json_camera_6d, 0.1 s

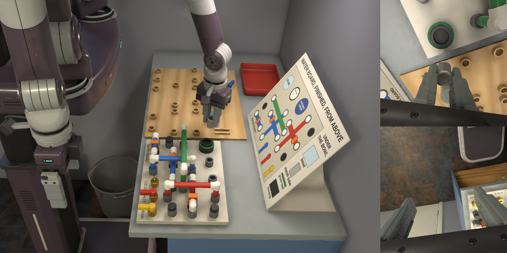R -253 113 766, -4 77 63, -1 -63 77, 94. L 67 -23 1184, -4 76 65, -86 -36 37, 23. Base. Camera 828, 4 -77 -63
{"right": {"position": [-0.253, 0.113, 0.766], "rotation": [-0.999, -0.025, -0.030, -0.007, -0.634, 0.773], "gripper": 0.094}, "left": {"position": [0.067, -0.023, 1.184], "rotation": [-0.508, 0.544, -0.668, -0.860, -0.356, 0.365], "gripper": 0.023}, "base": [0.000, 0.000, 0.000]}

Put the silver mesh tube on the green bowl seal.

{"right": {"position": [-0.253, 0.113, 0.767], "rotation": [-0.999, -0.025, -0.030, -0.007, -0.634, 0.773], "gripper": 0.094}, "left": {"position": [0.055, 0.008, 1.159], "rotation": [-0.515, 0.530, -0.673, -0.856, -0.355, 0.376], "gripper": 0.000}, "base": [0.000, 0.000, 0.000]}
